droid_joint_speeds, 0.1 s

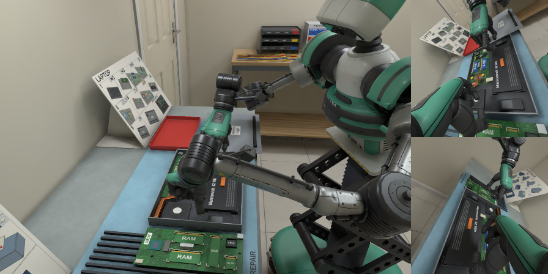R joints 63 23 -50 108 56 -82 3, 490 39 874, 1 0 -100, 49 87 0, 26, tips 16 18 106, 16 75 108, 6 43 74, -10 41 66, -22 39 60. L joints 70 47 -41 77 94 -87 -55, 582 245 875, -1 0 -100, -23 97 0, 9, tips 18 -29 106, 18 -65 108, 7 -43 74, -10 -41 66, -21 -40 59. Torso joints 176. Base. Camera 606 769 1330, -9 -88 -47, -99 11 -2

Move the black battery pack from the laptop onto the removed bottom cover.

[0.16, -0.46, -0.20, -0.60, 0.17, 0.16, -0.61, 0.70, 0.000, 0.000, 0.000, 0.000, 0.000, 0.000, 0.000, 0.000, 0.000, 0.000, 0.000, 0.000, 0.000, 0.000, 0.000, 0.00, 0.00, 0.00, 0.00, 0.00, 0.00, 0.00, 0.90, 0.000, 0.000, 0.000, 0.000, 0.000, 0.000, 0.000, 0.000, 0.000, 0.000, 0.000, 0.000, 0.000, 0.000, 0.000, 0.000, 0.000, 0.000, 0.00]
